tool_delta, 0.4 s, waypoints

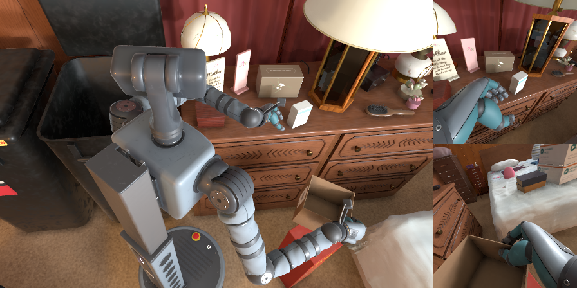R 511 935 419, 20 68 71, 93 10 -36, 0, tips 16 40 124, 21 52 125, 5 52 124, -12 52 121, -27 51 109. L 260 730 706, 68 74 3, 3 1 -100, 39, tips 15 -20 125, 21 -74 126, 4 -74 126, -12 -74 122, -27 -77 109. Camera 1696, 2 77 63, 100 -3 0

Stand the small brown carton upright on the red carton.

R444554510489497511500t505539476i498476487m500491495r500496498l500499500 L500500500500500500501t500500500i500500500m500500500r500500500l500500500
